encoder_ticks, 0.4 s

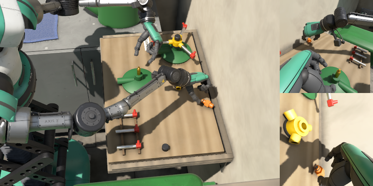R joints 79 -3 -70 39 37 -45 -12, 735 33 62, 45 -33 -83, 63 77 3, 27, tips 15 18 124, 15 75 126, 6 44 74, -10 40 66, -22 40 60. L joints 55 49 -39 78 113 -78 -9, 517 190 124, -45 -55 -70, -77 63 0, 33, tips 15 -14 124, 15 -80 126, 6 -44 75, -10 -40 66, -22 -39 60. Torso joints 264. Base. Camera 436 -788 1191, 4 60 -80, 100 -6 1
2946,2012,1248,2490,2472,1537,1917,27,15,18,124,15,75,126,6,44,74,-10,40,66,-22,40,60,2670,2605,1607,2937,3331,1156,1944,33,15,-14,124,15,-80,126,6,-44,75,-10,-40,66,-22,-39,60,264,0,0,2048

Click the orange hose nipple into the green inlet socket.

2957,1991,1174,2423,2526,1593,1930,16,15,24,124,15,66,126,6,44,75,-10,41,66,-22,40,60,2669,2606,1607,2938,3330,1158,1944,33,15,-14,124,15,-80,125,6,-44,75,-10,-40,66,-21,-40,60,264,0,0,2048
